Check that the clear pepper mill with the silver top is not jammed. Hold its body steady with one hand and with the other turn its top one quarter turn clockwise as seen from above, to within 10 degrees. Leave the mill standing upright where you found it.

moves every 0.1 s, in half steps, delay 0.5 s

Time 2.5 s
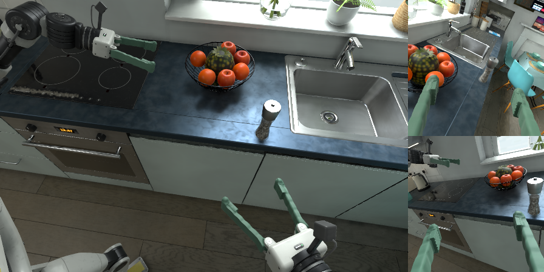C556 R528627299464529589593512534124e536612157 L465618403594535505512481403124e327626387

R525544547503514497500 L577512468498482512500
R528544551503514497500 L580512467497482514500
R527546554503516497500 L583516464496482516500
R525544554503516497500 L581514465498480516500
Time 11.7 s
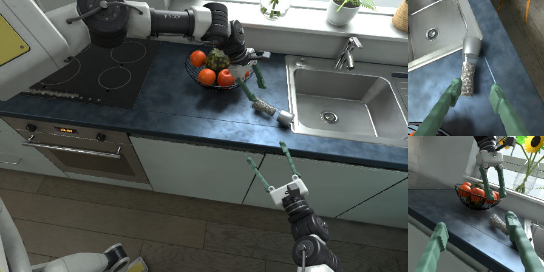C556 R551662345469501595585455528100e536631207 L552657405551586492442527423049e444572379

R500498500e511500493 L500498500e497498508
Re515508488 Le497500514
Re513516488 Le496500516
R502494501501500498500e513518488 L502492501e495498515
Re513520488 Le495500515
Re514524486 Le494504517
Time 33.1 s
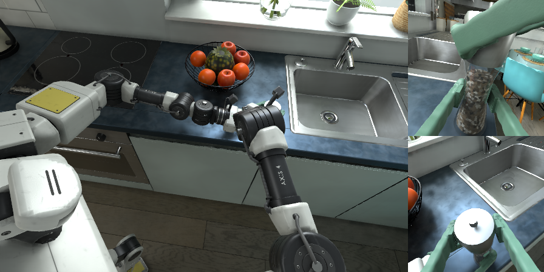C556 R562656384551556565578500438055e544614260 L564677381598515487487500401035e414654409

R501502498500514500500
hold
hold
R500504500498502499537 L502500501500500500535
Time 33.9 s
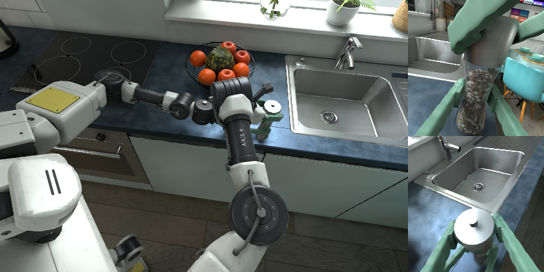C556 R563656383572556542550501413055e525613280 L564677381598515487487500401035e414654409

hold
hold
hold
hold
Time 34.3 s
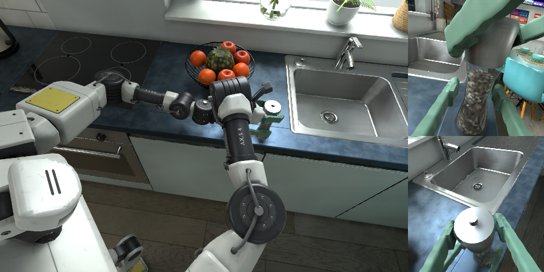C556 R563656383572556541549500413077e524613281 L564677381598515487487500401070e414654409

Re504516499
R499500502e510530502
Re508536501
Re508540501
Re506540500
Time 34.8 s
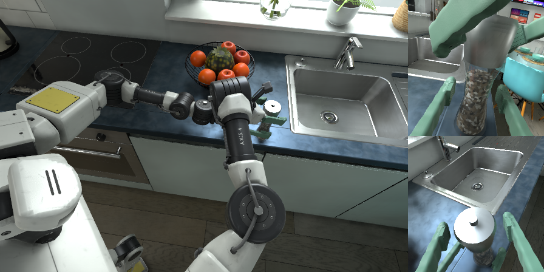C556 R563656383572556541549500413092e524613281 L564676381598515487487500401070e414654409

Re504542501
Re504542501
R500500500500498500500e503542497
Re501540496
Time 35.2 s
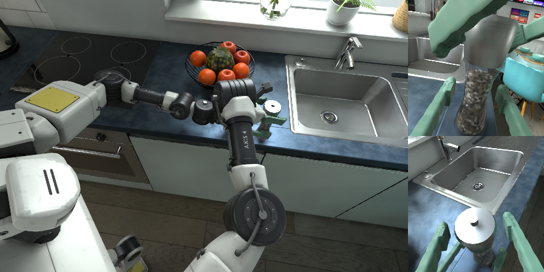C556 R563656383572556541549500413092e525618281 L564677381598515487487500401070e414654408

Re503542497
Re499542497
Re499540496
Re498538495
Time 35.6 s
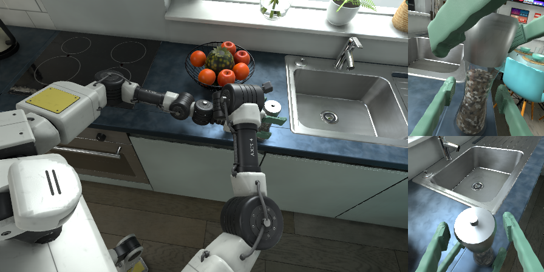C556 R563656383572556541549500413092e525627281 L564677381598515487487500401070e414654409

Re500536494
Re501536492
Re501532492
Re501530492
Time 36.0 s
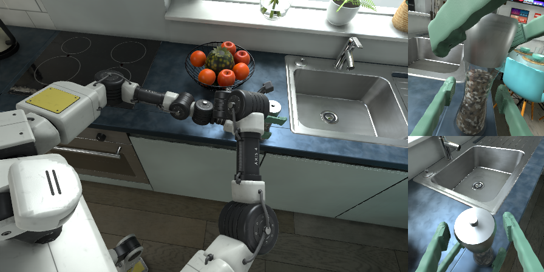C556 R563656383571557541550500413092e525636281 L564677381598515487487500401070e414654409

Re501528492
Re501524492
Re501522492
Re503520492
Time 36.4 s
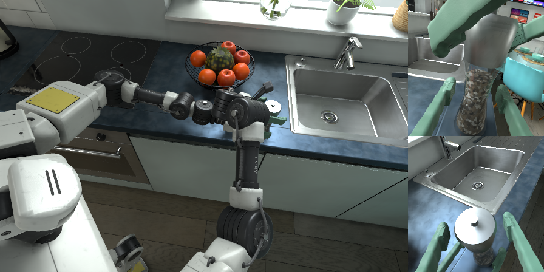C556 R563656383571557541550500413092e525644280 L564676381598515487487500401070e414654409

Re501520492
hold
Re502514494
hold
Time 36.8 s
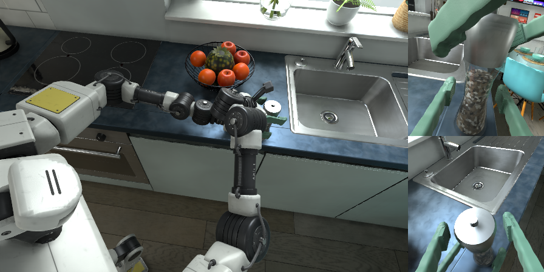C556 R563656383571557541550500413092e525650279 L564677381598515487487500401070e414654409

Re500514494
hold
Re499512496
hold
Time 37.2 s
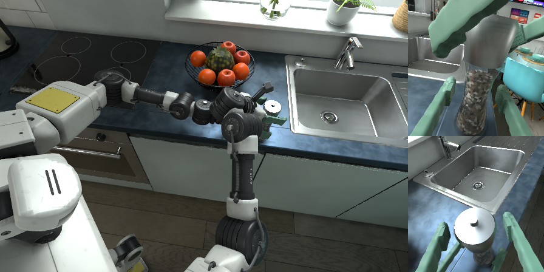C556 R563656383571557541550500413092e524653277 L564676381598515487487500401070e414654409

hold
R500500500501502498532e498506499 L500498500500500500540
R496496499 L493498502500500500540
R489492494 L484498503500500500540
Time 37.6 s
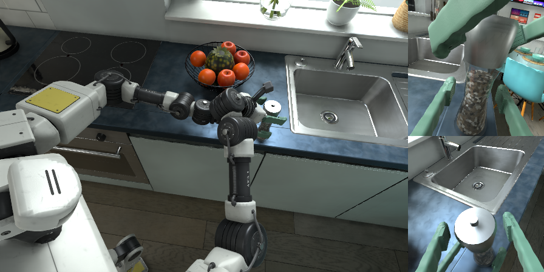C556 R563656383571556541550500413092e524657276 L564676381598515487487500401070e414654408

R479482488 L468494506500500500540
R467476480 L449492505500500500540e455486520
R456468474 L434490506500500500529
R451464470 L423486506
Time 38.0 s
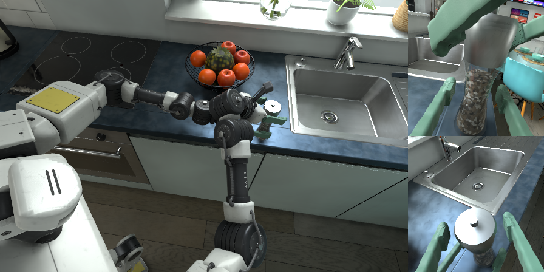C556 R563656383572556541550500413092e524658276 L564676381598515487487500401070e414654409

R448462466 L419486507
R449462465 L420486505
R453466464e501492503 L426488505
R459470466e502490501 L435488504
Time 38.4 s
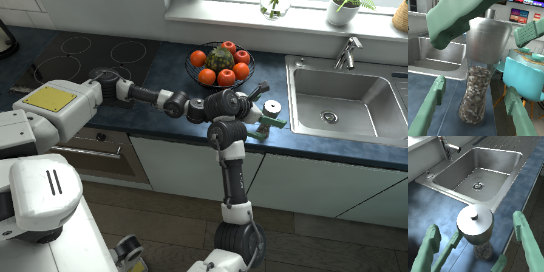C556 R558653380572556541550500413124e524658276 L557675382598516487487500401109e407653411

R471480475 L453492502
R482488485 L470494500
R492496493 L487498500
hold
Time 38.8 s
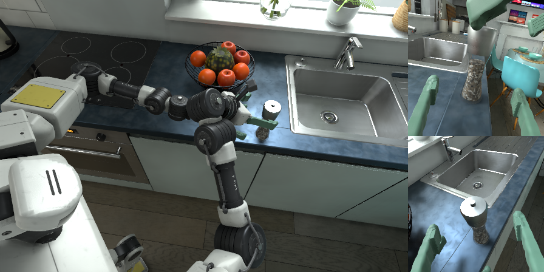C556 R547645373572556541550500413124e524658276 L539672383598516487487500401124e390650416

R500500500 L500500500
hold
hold
hold
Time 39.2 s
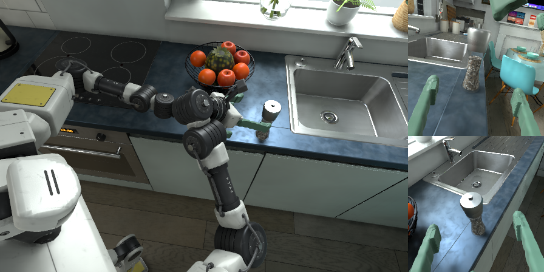C556 R540640367572556541550500413124e524657276 L528670383598516487487500401124e379648417

hold
hold
hold
hold
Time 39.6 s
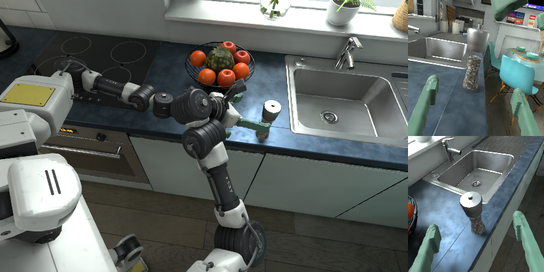C556 R540640367572556541549500413124e524657276 L527670383598515487487500401124e379647417

hold
hold
hold
hold
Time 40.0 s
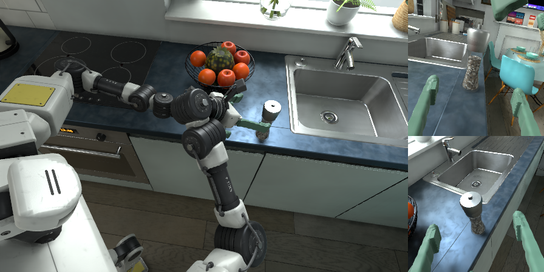C556 R540640367572556541549500413124e524657276 L527670383598515487487500401124e379647417

done
